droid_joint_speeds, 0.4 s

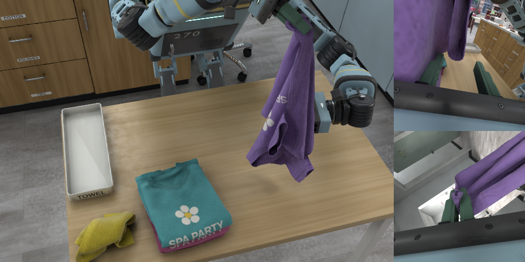R joints 142 1 -51 61 60 -72 -53, 659 71 1307, 75 54 -39, -45 -2 -89, 5. L joints 103 27 -53 59 -36 83 -77, 611 92 1002, -25 -96 -7, -97 25 0, 54. Torso joints 318. Base. Camera 1325 -327 1828, -64 17 -75, 24 97 1

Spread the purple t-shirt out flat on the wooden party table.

[0.00, 0.00, 0.00, 0.00, 0.00, 0.00, 0.00, 0.95, 0.05, -0.02, 0.01, -0.03, 0.00, 0.01, 0.04, 0.51, 0.000, 0.000, 0.000, 0.000]
